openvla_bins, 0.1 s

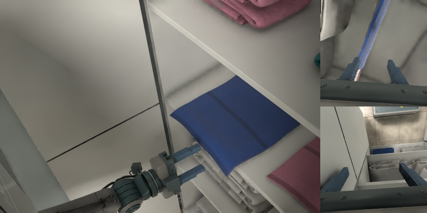R 286 339 750, 13 65 75, -57 -57 59, 110. L 98 138 1045, 87 -40 28, -21 -82 -53, 60. Camera 1759, -13 -65 -75

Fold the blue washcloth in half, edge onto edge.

128 128 128 128 128 128 255 132 132 127 138 131 137 140
